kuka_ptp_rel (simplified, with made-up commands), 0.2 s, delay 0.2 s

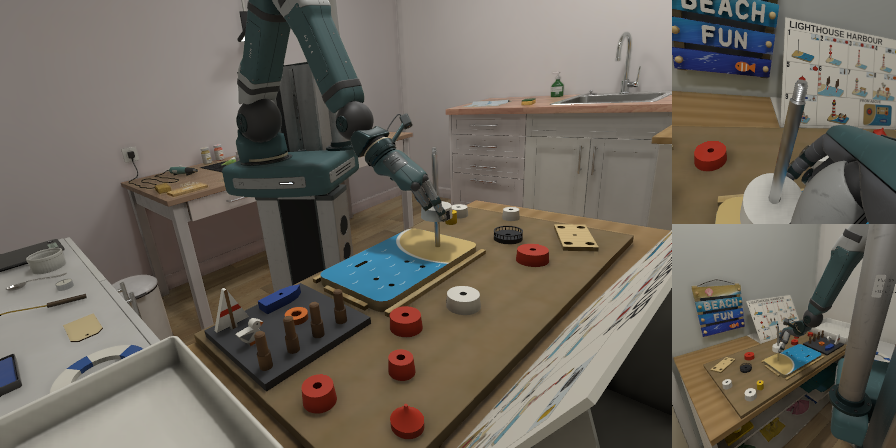R joints -65 22 132 -21 44, 246 472 975, -26 42 -87, 86 52 0, 35, tips 15 12 124, 15 79 126, 6 45 62. Torso joints 670. Base. Camera 1003 603 1239, -86 -39 -34, -37 92 -12

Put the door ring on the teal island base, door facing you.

PTP_REL {A1 -0.02, A2 3.50, A3 -0.45, A4 -3.04, A5 0.01}
GRIP(19.8)
